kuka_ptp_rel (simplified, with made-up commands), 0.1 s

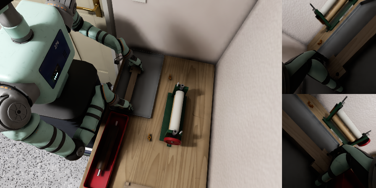R joints 28 13 -75 101 26 -110 121, 308 22 798, 0 -1 -100, 100 -4 0, 55, tips 13 -7 104, 13 83 106, 5 36 62. L joints -17 33 -13 118 29 -64 40, 317 297 798, 0 0 -100, -100 3 0, 55, tips 13 8 104, 13 -83 106, 5 -36 62. Torso joints 335. Base. Camera 454 -355 1795, -7 44 -90, 98 19 2

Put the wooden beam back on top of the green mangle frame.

R: GRIP(48.5)
R: SET_thumb({thumb_x 0.0, thumb_y 2.0, thumb_z 0.0})
R: SET_index({index_x 0.0, index_y -3.0, index_z 0.0})
L: GRIP(46.3)
L: SET_thumb({thumb_x 0.0, thumb_y -3.0, thumb_z 0.0})
L: SET_index({index_x 0.0, index_y 2.0, index_z 0.0})
